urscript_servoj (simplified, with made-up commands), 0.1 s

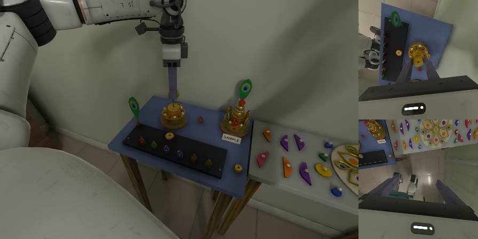R joints 155 25 -126 81 -35 102 -138, 404 -175 362, 0 0 -100, 0 -100 0, 128. L joints 120 55 -116 85 -73 90 -24, 499 367 125, 0 0 -100, 78 63 0, 38. Torso joints 215. Base. Head 38 43. Camera 135 52 437, 58 46 -68, 62 -78 0
right: servoj([2.7123, 0.4431, -2.1962, 1.4053, -0.6163, 1.7784, -2.4123])
right: rq_move(0)
left: servoj([2.0955, 0.9526, -2.0329, 1.4818, -1.2718, 1.5784, -0.4271])
left: rq_move(179)
set_torso([0.215])
set_base([0.000, 0.000, 0.0000])
set_head([0.6707, 0.7457])

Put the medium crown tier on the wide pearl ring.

left: servoj([2.0943, 0.9556, -2.0333, 1.4854, -1.2736, 1.5755, -0.4270])
left: rq_move(188)
set_base([0.000, 0.000, 0.0001])
